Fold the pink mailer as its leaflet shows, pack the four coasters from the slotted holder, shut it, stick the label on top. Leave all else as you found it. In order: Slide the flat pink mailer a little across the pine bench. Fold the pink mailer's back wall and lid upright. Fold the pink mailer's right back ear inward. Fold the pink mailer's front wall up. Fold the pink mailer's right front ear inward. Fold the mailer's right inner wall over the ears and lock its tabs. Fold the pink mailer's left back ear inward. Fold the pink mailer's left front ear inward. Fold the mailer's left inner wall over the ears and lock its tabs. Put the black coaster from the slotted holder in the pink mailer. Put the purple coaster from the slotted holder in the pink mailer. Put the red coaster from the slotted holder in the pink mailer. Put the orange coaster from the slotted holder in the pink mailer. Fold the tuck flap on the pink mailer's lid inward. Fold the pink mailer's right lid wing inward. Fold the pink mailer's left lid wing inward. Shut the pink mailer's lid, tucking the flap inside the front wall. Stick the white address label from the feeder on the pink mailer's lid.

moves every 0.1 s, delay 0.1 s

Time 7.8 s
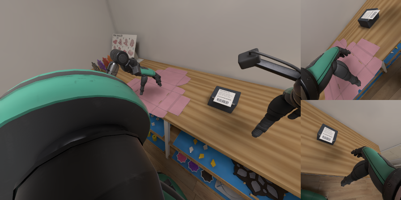C544 R572566287500600501585500553096t515488623i521606624m504606625r487607622l472604602e598536204 L491584354500600499415499447096t515512623i521394624m504394625r487393622l472396602e424587298 E558540

hold
R500496500e500490498 L500496500
R499488499e498473495 L499488500e502493500
R499479499e495459492 L499480500e503485500
R499474499501500499500e494455492 L499475499e502480500
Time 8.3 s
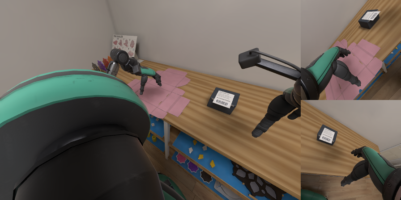C544 R573566288500600501585499553096t515488623i521606624m504606625r487607622l472604602e598531203 L492583355500600499415500447096t515512623i521394624m504394625r487393622l472396602e426589300 E558540

R499475499e493458493 L499475499e501478501
R500478500e494463494 L500478500e500479500
R502484501499500501500e494469495 L501484500e500482498
Re497481497 L501492500e501491498
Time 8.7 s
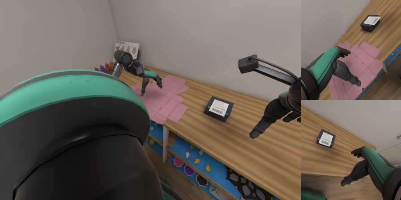C543 R577567290501600501585499553096t515488623i521606624m504606625r487607622l472604602e599525203 L496585358500600499415500447096t515512623i521394624m504394625r487393622l472396602e431590303 E558540

Le502498499
hold
hold
L500499500
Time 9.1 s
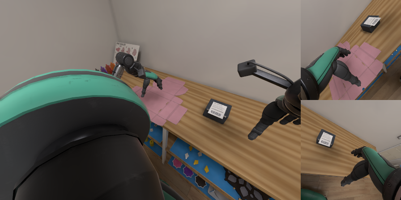C543 R578568291500600500585500553096t515488623i521606624m504606625r487607622l472604602e599525203 L497586358500600499415499447096t515512623i521394624m504394625r487393622l472396602e431591303 E558540

L500499500
B499501501
B498505502
B497510504
R498499502500500500500 B496515506
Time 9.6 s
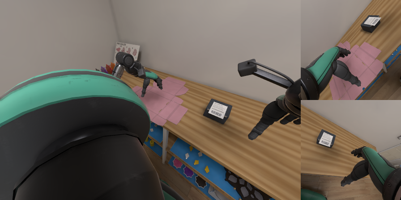C543 R577568291500600501585499553096t515488623i521606624m504606625r487607622l472604602e598525204 L497585358500600500415499447096t515512623i521394624m504394625r487393622l472396602e430591304 E558540

R498500502 B494519507
B492523509
B491527511
B489531513
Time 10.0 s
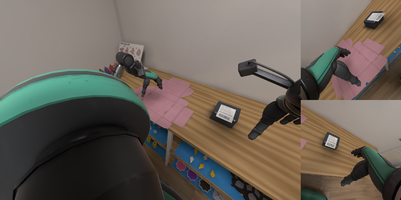C543 R577568291500600500585500553096t515488623i521606624m504606625r487607622l472604602e598525204 L497585358500600499415499447096t515512623i521394624m504394625r487393622l472396602e429591304 E558540

R499499501 B488535514
B487538515
B486541516
B485543517
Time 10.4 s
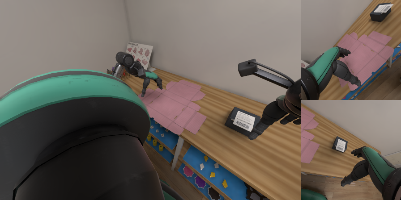C543 R578568291500600500585500553096t515488623i521606624m504606625r487607622l472604602e597525205 L497585358500600499415499447096t515512623i521394624m504394625r487393622l472396602e429591304 E558540

B485545518
B484546519
B484548519
B484549520
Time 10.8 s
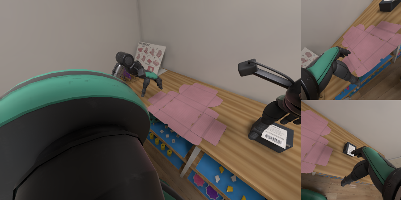C543 R578568291500600500585500553096t515488623i521606624m504606625r487607622l472604602e597525205 L497585358500600499415499447096t515512623i521394624m504394625r487393622l472396602e428591304 E558540

B483549520
B483548519
B484548519
B484547519
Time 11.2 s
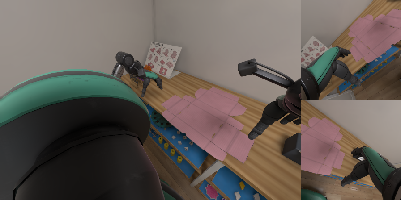C543 R578568291500600500585500553096t515488623i521606624m504606625r487607622l472604602e597525205 L497585358500600499415499447096t515512623i521394624m504394625r487393622l472396602e429591304 E558540

B484545518
B485543517
B486540517
B487537515
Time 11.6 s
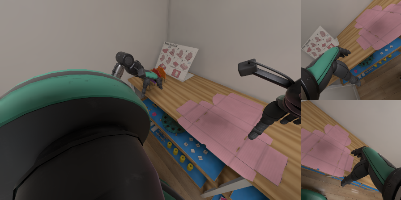C543 R578568291500600500585500553096t515488623i521606624m504606625r487607622l472604602e598525204 L497585358500600499415500447096t515512623i521394624m504394625r487393622l472396602e429591303 E558540

B489534514
B490531513
B491528511
B492524509
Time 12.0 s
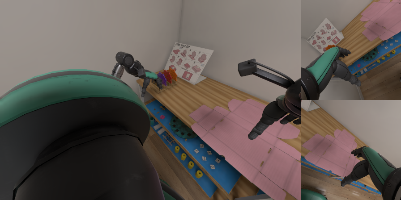C543 R578568291500600500585500553096t515488623i521606624m504606625r487607622l472604602e598525204 L497585358500600499415499447096t515512623i521394624m504394625r487393622l472396602e430591303 E558540

B494519507
B495514506
B497509504
B498505502
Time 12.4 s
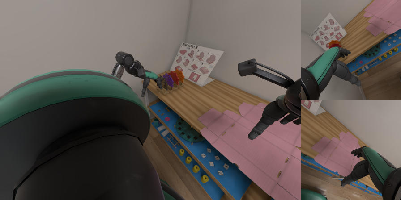C543 R578568291500600500585499553096t515488623i521606624m504606625r487607622l472604602e599525202 L497586358500600499415500447096t515512623i521394624m504394625r487393622l472396602e431591302 E558540

hold
hold
hold
E491500
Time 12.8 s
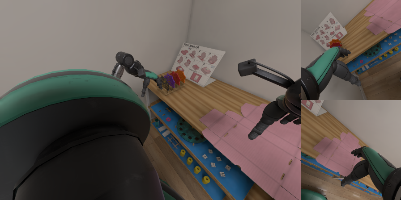C543 R578568291500600500585500553096t515488623i521606624m504606625r487607622l472604602e599525203 L497585358500600499415499447096t515512623i521394624m504394625r487393622l472396602e431591303 E558540

E468499
E436497
E403495
E377494
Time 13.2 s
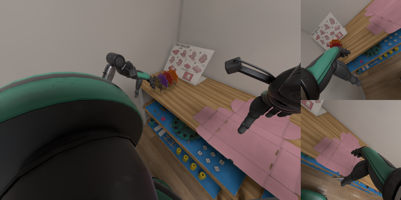C543 R570568299500600500578500562096t515488623i521606624m504606625r487607622l472604602e601525213 L482585357500600499422499438096t515512623i521394624m504394625r487393622l472396602e424591294 E552540

E362494
E362494
E376494
E402495
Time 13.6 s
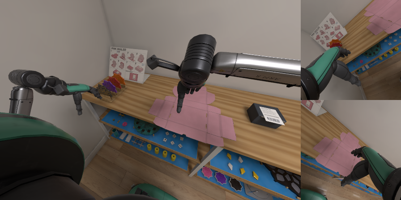C543 R516568325500600501527500596096t515488623i521606624m504606625r487607622l472604602e591525274 L411585321500600499472499404096t515512623i521394624m504394625r487393622l472396602e399591236 E516538

E438497
hold
hold
hold
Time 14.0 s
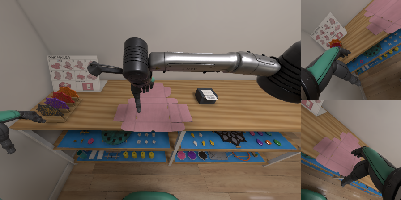C542 R489568325500600500500500600096t515488623i521606624m504606625r487607622l472604602e575525296 L389585293500600499499499400096t515512623i521394624m504394625r487393622l472396602e400591208 E500537

hold
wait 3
R499500499499500501500
R496502497497500504500
R491505494494501508500
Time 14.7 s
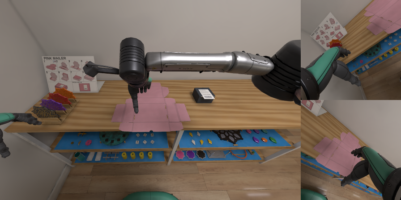C542 R488568325498600499500501600096t515488623i521606624m504606625r487607622l472604602e575526297 L388585292500600499500499400096t515512623i521394624m504394625r487393622l472396602e400591207 E500537

R485507490491502512500e502510501
R479508486487503517500e502513501
R474507482483504522500e506516500
R470504479478506526500e506522500
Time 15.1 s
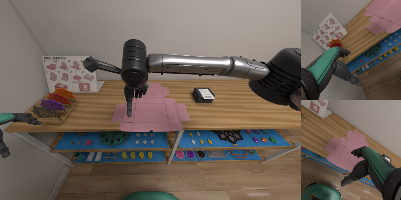C542 R479571319478596484501517599096t515488623i521606624m504606625r487607622l472604602e576531297 L388585292500600499500499400096t515512623i521394624m504394625r487393622l472396602e400591207 E500537

R467498477474508530500e507526499
R465490477469511534500e509529497
R466480480465514536500e510531495
R469470486460517538500e510534493
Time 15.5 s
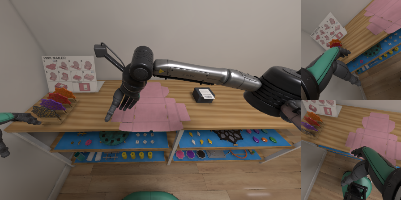C542 R463568308436563456497555583096t515488623i521606624m504606625r487607622l472604602e579543296 L388585292500600500500500400096t515512623i521394624m504394625r487393622l472396602e400591207 E500537

R476461496455520540500e511537490
R486454511450522541500e512538487
R498452528446524541500e512539484
R513454544443525542500e512539481
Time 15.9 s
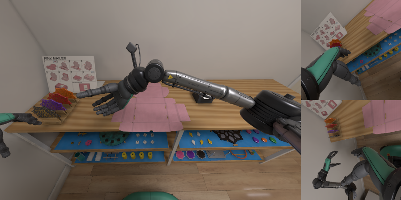C542 R453551308409495459476587543096t515488623i521606624m504606625r487607622l472604602e582554293 L388586292500600500500500400096t515512623i521394624m504394625r487393622l472396602e401591207 E500537

R529463559440526542500e513539478
R546478572439526543500e513538475
R561494579439526544500
R574508580440526546500
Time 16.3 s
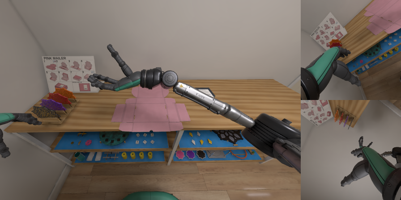C542 R469532339437433539423561482096t515488623i521606624m504606625r487607622l472604602e589573282 L388585292500600499500499400096t515512623i521394624m504394625r487393622l472396602e400591207 E500537

R583516573443525548500
R588522562448524549500
R587528549452523549500
R582535536455523548500
